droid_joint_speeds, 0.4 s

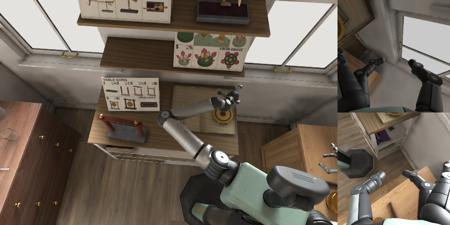R joints 119 81 -117 112 -59 30 127, 489 -307 311, 17 60 -78, 98 -2 20, 38, tips 0 -29 145, 23 102 129, 0 27 147, -23 100 131. L joints 54 81 -56 128 -35 -33 -65, 609 310 344, 85 -15 -50, 52 9 85, 55, tips 0 44 145, 23 -102 129, 0 -29 147, -23 -102 129. Torso joints 815. Base. Camera -164 347 1479, 33 22 -92, 55 -84 0

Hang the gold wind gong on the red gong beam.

[0.00, 0.00, 0.00, 0.00, 0.00, 0.00, 0.00, 0.70, 0.000, 0.000, 0.000, 0.000, 0.000, 0.000, 0.000, 0.000, 0.000, 0.000, 0.000, 0.000, -0.09, -0.40, -0.20, -0.18, 0.20, -0.82, 0.71, 0.78, 0.000, -0.031, 0.000, 0.000, 0.000, 0.000, 0.000, 0.020, 0.000, 0.000, 0.000, 0.000, 0.000, 0.000, 0.000, 0.000]
